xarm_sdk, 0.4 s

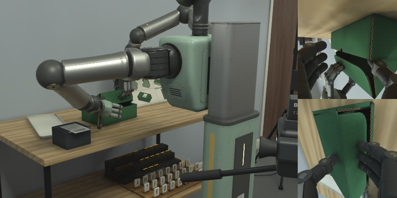R 569 -25 905, 38 2 -92, -92 -3 -38, 35, tips 0 -26 144, 23 26 147, 0 27 146, -23 27 146. L 503 91 839, 48 -80 -36, 86 50 4, 75, tips 0 47 145, 23 -45 146, 0 -45 146, -23 -45 147. Base. Camera -892 1175 1302, 70 -67 -22, -69 -72 1
right.set_servo_cartesian([569.1, -24.9, 904.9, -157.5, 0.4, -88.0])
right.set_gripper_position(237)
right.move_thumb(0.0, -26.2, 144.4)
right.move_index(23.0, 26.0, 146.5)
right.move_middle(0.0, 26.6, 146.3)
right.move_ring(-23.0, 27.4, 146.3)
left.set_servo_cartesian([503.3, 91.1, 838.8, 174.2, 68.7, 114.8])
left.set_gripper_position(503)
left.move_thumb(0.0, 47.3, 144.8)
left.move_index(23.0, -44.9, 146.3)
left.move_middle(0.0, -45.1, 146.3)
left.move_ring(-23.0, -45.0, 146.7)
base.move(0.0, 0.0, 0.0)

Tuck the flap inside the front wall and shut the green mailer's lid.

right.set_servo_cartesian([573.0, -25.1, 900.2, -157.7, 0.3, -88.1])
right.set_gripper_position(134)
right.move_thumb(0.0, -23.5, 143.8)
right.move_index(23.0, 23.6, 145.8)
right.move_middle(0.0, 24.5, 145.7)
right.move_ring(-23.0, 25.3, 145.6)
left.set_servo_cartesian([502.1, 93.8, 832.9, 179.9, 68.2, 120.5])
left.set_gripper_position(496)
left.move_thumb(0.0, 45.7, 145.0)
left.move_index(23.0, -45.2, 146.3)
left.move_middle(0.0, -45.4, 146.3)
left.move_ring(-23.0, -45.4, 146.7)
